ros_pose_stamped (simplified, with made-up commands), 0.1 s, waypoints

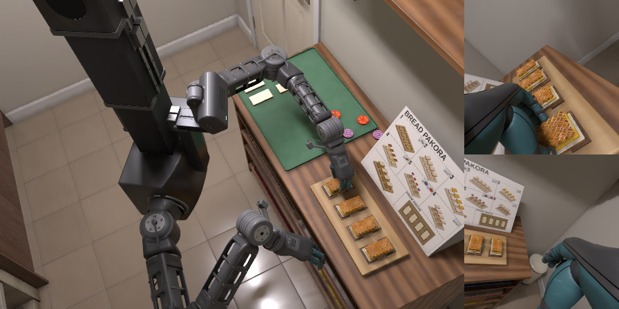R 451 -252 1134, 0 0 -100, 100 0 0, 96, tips 15 -12 123, 21 106 124, 4 106 125, -13 107 122. L 538 138 864, 0 0 -100, -57 82 0, 40, tips 16 -18 124, 23 -73 126, 7 -73 125, -10 -42 58. Base. Camera 541 -691 2404, -23 49 -84, 97 21 -14
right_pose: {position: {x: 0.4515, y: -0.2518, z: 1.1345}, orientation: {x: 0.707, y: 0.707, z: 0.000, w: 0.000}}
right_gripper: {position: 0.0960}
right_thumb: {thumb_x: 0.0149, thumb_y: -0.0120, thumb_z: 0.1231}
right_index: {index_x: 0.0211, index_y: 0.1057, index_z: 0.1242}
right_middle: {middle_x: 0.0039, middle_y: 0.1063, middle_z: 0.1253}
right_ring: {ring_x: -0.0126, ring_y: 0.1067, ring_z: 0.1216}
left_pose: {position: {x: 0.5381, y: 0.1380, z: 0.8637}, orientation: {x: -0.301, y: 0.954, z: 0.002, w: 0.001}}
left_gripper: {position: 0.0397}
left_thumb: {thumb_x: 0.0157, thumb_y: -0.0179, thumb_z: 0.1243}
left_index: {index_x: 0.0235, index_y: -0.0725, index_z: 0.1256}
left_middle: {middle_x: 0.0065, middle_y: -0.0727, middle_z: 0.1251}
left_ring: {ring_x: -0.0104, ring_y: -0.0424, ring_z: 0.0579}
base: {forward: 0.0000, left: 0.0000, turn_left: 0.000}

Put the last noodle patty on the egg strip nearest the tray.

right_pose: {position: {x: 0.4516, y: -0.2518, z: 1.1343}, orientation: {x: 0.707, y: 0.707, z: 0.000, w: 0.000}}
left_pose: {position: {x: 0.5398, y: 0.1365, z: 0.8587}, orientation: {x: -0.301, y: 0.954, z: 0.001, w: 0.002}}
left_gripper: {position: 0.0246}
left_thumb: {thumb_x: 0.0158, thumb_y: -0.0259, thumb_z: 0.1234}
left_index: {index_x: 0.0235, index_y: -0.0676, index_z: 0.1242}
left_middle: {middle_x: 0.0064, middle_y: -0.0684, middle_z: 0.1243}
left_ring: {ring_x: -0.0104, ring_y: -0.0424, ring_z: 0.0580}
base: {forward: 0.0002, left: -0.0002, turn_left: 0.000}
